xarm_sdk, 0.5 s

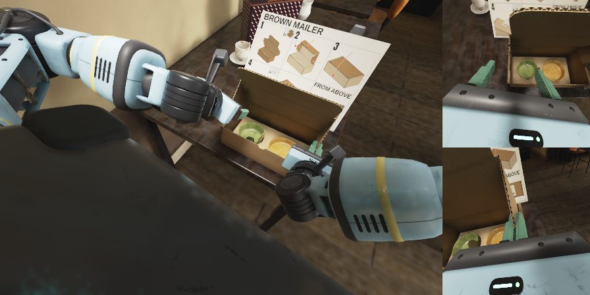R 564 -9 134, 94 2 -33, 2 -100 0, 2. L 505 236 207, 75 2 -66, -10 -98 -15, 85. Base. Head 35 57. Camera 183 40 564, 45 31 -84, 58 -82 0
right.set_servo_cartesian([564.3, -9.3, 133.9, -179.2, -70.9, 0.4])
right.set_gripper_position(16)
left.set_servo_cartesian([505.1, 236.5, 207.0, -167.2, -47.5, -15.5])
left.set_gripper_position(658)
base.move(0.0, 0.0, 0.0)
head.move(35.2, 56.9)

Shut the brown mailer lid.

right.set_servo_cartesian([564.3, -9.7, 134.6, -180.7, -71.7, 1.5])
right.set_gripper_position(0)
left.set_servo_cartesian([515.3, 227.5, 259.9, -152.3, -36.6, -40.7])
